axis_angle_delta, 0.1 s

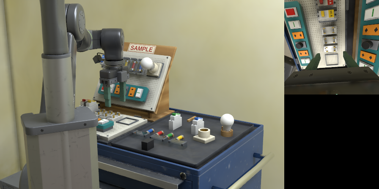R 533 -324 93, 0 0 -100, 54 -84 0, 72. Base. Camera -986 140 547, 90 -34 -26, -36 -93 -2

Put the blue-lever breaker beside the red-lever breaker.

position: -4.2 -3.1 0.1; rotation: -0.32 0.95 -0.05 0.3
base: 0.0 0.0 0.0
